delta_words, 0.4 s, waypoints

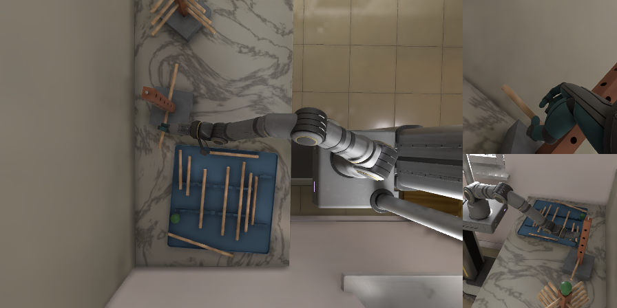R -215 1002 60, -64 76 11, -75 -65 13, 11, tips 14 23 90, 14 56 91, 5 36 61. Base. Camera 1106, 3 100 -3, 100 -3 0

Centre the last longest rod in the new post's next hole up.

R right 60 up 42 near 78 tipnear 8 ccw 3 tipright 13 close 1t500500500i500500500m500500501 B500500500
